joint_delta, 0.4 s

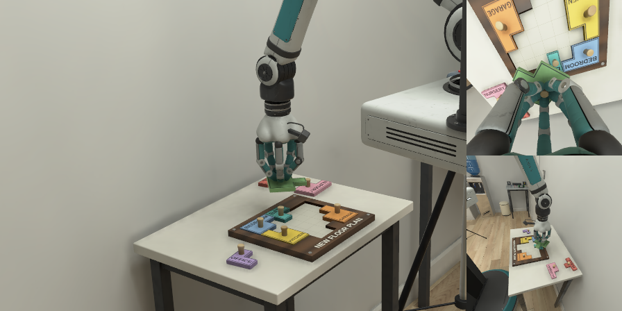R joints -11 45 110 0 26 -20, 540 93 103, 0 0 -100, 86 51 0, 9, tips 0 -12 146, 12 -4 146, 8 10 146, -7 10 146, -11 -4 146. Torso joints 812. Base. Camera -769 1166 752, 77 -55 -33, -60 -80 -6

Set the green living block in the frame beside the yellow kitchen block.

R455445647499411210491t500505497i492503495m495494496r505492495l509503495
